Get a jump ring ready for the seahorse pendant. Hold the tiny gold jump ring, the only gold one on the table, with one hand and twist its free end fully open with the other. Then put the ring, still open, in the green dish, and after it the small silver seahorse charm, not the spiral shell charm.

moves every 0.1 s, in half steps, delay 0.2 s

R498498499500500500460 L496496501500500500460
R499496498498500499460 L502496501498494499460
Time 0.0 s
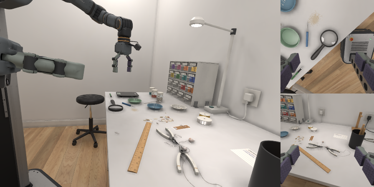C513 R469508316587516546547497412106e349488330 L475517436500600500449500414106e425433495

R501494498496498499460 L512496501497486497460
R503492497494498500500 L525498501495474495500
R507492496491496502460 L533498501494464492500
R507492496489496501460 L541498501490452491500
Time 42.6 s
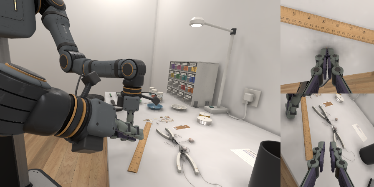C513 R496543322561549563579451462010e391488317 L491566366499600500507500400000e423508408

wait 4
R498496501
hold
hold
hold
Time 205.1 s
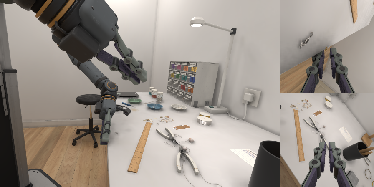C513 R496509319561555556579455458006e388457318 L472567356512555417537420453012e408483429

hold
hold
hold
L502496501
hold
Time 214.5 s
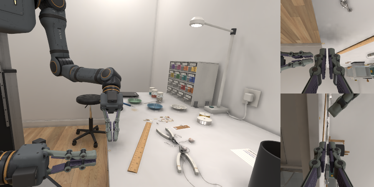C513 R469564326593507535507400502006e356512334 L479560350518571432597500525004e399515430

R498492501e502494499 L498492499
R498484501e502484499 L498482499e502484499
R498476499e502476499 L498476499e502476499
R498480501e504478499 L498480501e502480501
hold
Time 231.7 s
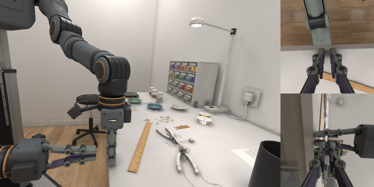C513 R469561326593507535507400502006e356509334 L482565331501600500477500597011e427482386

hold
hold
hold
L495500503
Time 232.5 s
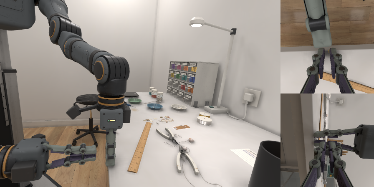C513 R469561326593507535507400502006e356509334 L481565331501600500477500597011e427482386

hold
hold
hold
hold
L499500502
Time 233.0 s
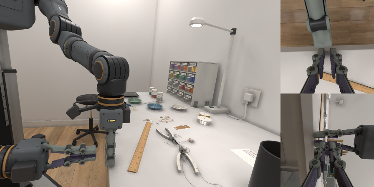C513 R469561326593507535507400502006e356509334 L481565331501600500477500597011e427482386

hold
L499498502
hold
L499496504
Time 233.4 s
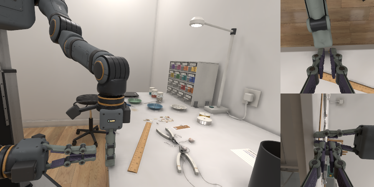C513 R469561326593507535507400502006e356509334 L481565331500600500477500597011e427481386

hold
hold
hold
L498496501
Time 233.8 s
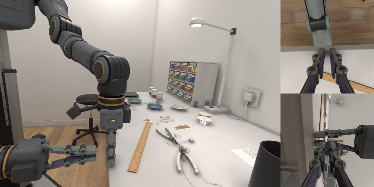C513 R469561326593507535507400502006e356509334 L482565331500600500477500597011e427482386

hold
L498498501
L497500503
L497500503
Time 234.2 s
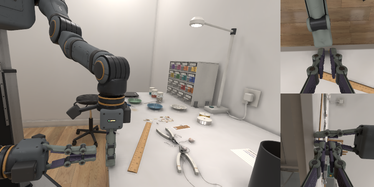C513 R469561326593507535507400502006e356509334 L482565331500600500477500597011e427482386

hold
L495500503
hold
L493500504
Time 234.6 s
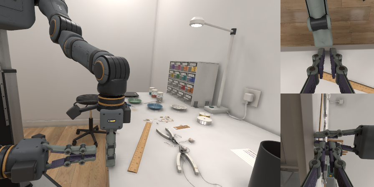C513 R469561326593507535507400502006e356509334 L482565331501600500477500597011e427481386

hold
hold
hold
hold
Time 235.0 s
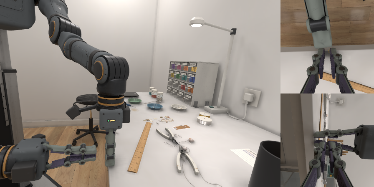C513 R469561326593507535507400502006e356509334 L481565331501600500477500597011e426482386

hold
L498500501
hold
hold
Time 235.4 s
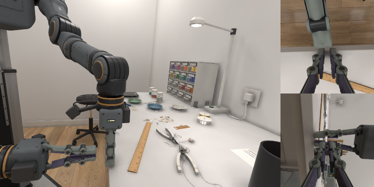C513 R469561326593507535507400502006e356509334 L481565331501600500477500597011e426482386

L498498501
L497496503
hold
L497494503
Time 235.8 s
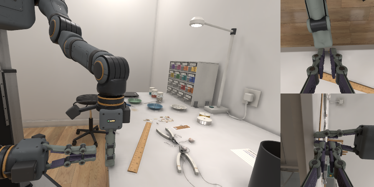C513 R469561326593507535507400502006e356509334 L481565331500600500477500597011e427481386

hold
hold
hold
hold
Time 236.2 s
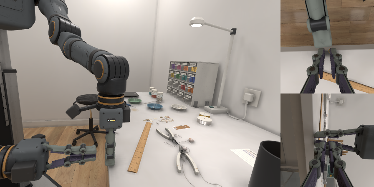C513 R469561326593507535507400502006e356509334 L481565331501600500477500597011e426482386

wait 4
R503510505498506501500 L497494503
R506524510496510505500 L499492504
R509534513497514510500 L501490504
R509532511497514510500 L505488505
R514526510498510508500 L510490509500498500500
R514518508 L513494514500496500500
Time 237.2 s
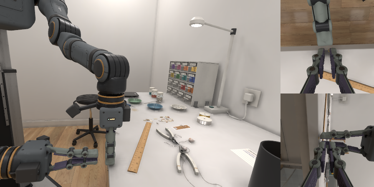C513 R470565327595510530510401503006e357508336 L481564331500600500477500597011e426483386

R515510506 L515498514
R513504506 L513498512
L508496508
hold
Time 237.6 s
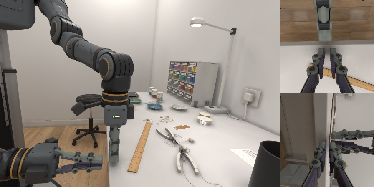C513 R473569329596513526513401504006e361507335 L484564333500600500475500597011e428482387

hold
hold
hold
R499496502
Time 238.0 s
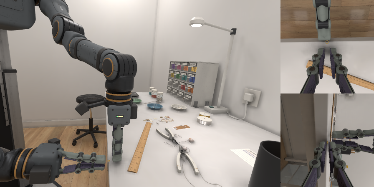C513 R474569329596514526513401504006e363506335 L485564333500600500475500597011e429481387

R501496502
R503496505
R503496505
R503496503
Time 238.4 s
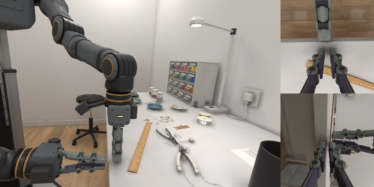C513 R474569329596514526513401504006e363506335 L485564333500600500475500597011e429481387

hold
hold
hold
R499496502
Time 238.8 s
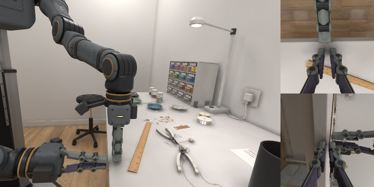C513 R475569330596514526513401504006e364505334 L485564333500600500475500597011e429481387

R501496502
R503496503
R503498503
hold
R501498502
hold
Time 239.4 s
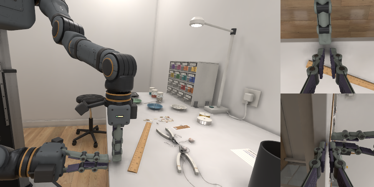C513 R476569330596514526513401504006e366505334 L485564333500600500475500597011e429481387

hold
hold
hold
R499494502
hold
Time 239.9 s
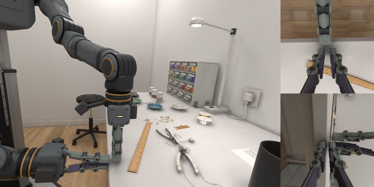C513 R476569330596514526513401504006e366504334 L485564333500600500475500597011e429481387

hold
hold
R498494501
hold
hold
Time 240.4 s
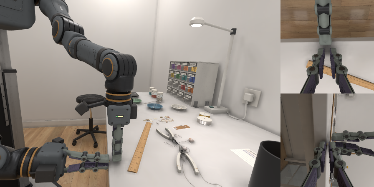C513 R476569330596514526514401504006e366504334 L485564333500600500475500597011e429481387

hold
R498496501500500500494
hold
hold
hold
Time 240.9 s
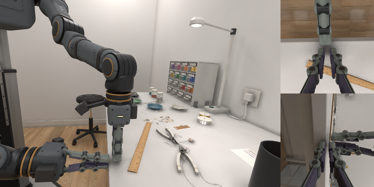C513 R476569330596514526513401504005e366505334 L485564333500600500475500597011e429481387

hold
hold
R498494499500496500500 L499494504494496500500
R498488499504494501500 L503492505489494501500
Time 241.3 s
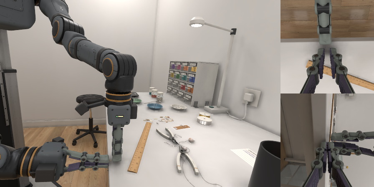C513 R476569330596514526513401504000e366505334 L485564333500600500475500597011e429481387

R498482499507490504500 L506492508483490501500
R498478499509488507500 L508490508479488502500
R501476498512486510500 L509490511474486503500
R503476497515486513500 L512490510470486502500
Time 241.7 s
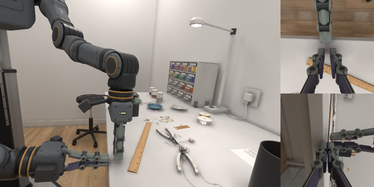C513 R476568330595514529514401502000e365505334 L486563334500600494472506596011e427485390

R510476494518488517500 L514490510468484502500
R516478494517488519500 L514490508466482503500
R521482491519490522500 L515490506466482503500
R523484492520492524500 L516490502466480503500
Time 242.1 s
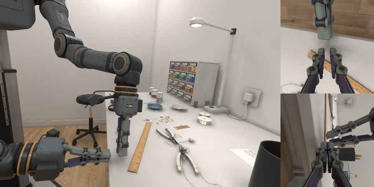C513 R478563329590519540524403493000e365505332 L489561336500597474461524589011e424493397

R525484492522496527500 L517490499463480504500
R525484492524498527500 L517492499463480504500
R523484492521500529500 L515494498464482502500
R521484493521502529500 L514494496464482502500
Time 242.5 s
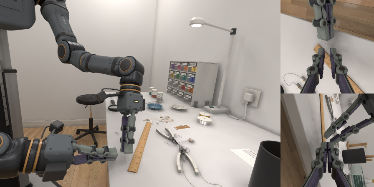C513 R482561328585526546537409484000e371501328 L492560336502590456451539578011e423498405

R521484493519504528500 L514494496466482503500
R520484495519506528500 L512494495468482504500
R518488495515508527500 L511494497472484503500
R514488496514508525500 L509496496475486501500
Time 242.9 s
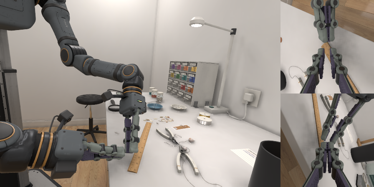C513 R487559326579535550554422470000e377497325 L495559335507576436441555559011e422501412

R509490496511508520500 L507496498479490500500
R507490498510508515500 L505498497484492500500
L501498498489494501500
hold
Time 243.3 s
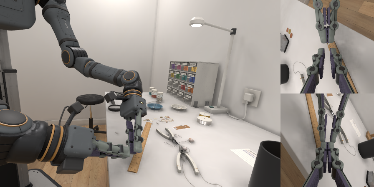C513 R490557325576543549563434460000e380493323 L498559334512566426436562545011e421502415

L498496499
hold
hold
hold
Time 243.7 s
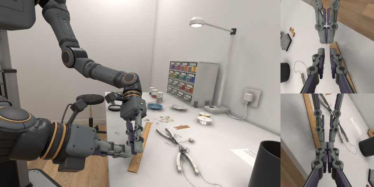C513 R491557325576544549564436458000e381493323 L498559334513563424435563541011e421503416

hold
hold
L496498499
hold
hold
L498498499
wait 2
L496496499501500498500
L493496496
L491494493501502498500
L490494493
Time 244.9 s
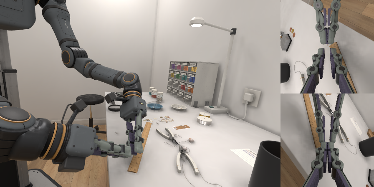C513 R491557325576544549564436458000e381493323 L498559333513563424435564542011e421503416

L491494493
L491496495
L494494498
L494496498
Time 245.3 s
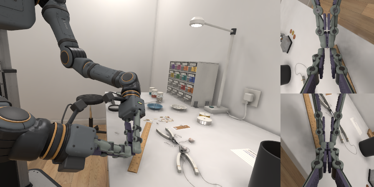C513 R491557325576543549564436458000e381493323 L496558332513563424436564542011e420503415

L496496499
hold
hold
L498496501500500500489
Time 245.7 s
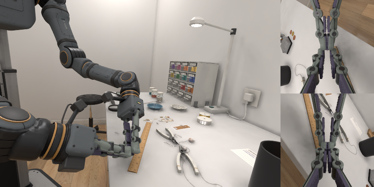C513 R491557325576543549564436458000e381493323 L496558331513564424436564542011e419503415

hold
hold
hold
hold
hold
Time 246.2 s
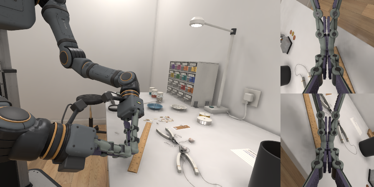C513 R491557325576544549564436458000e381493323 L496558332513564424436564542000e419503415

hold
hold
R498496501491494495500
R498496501480488488500
R498496501472484482500
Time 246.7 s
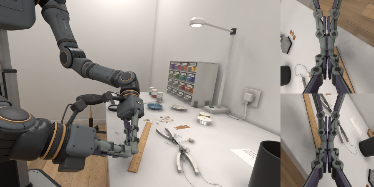C513 R491557325576543549564436458000e381493323 L496558332513564424436564542000e419503415

R498494501469482479500
R496494501467480478500
R498494501465480478500
R498496501465480478500
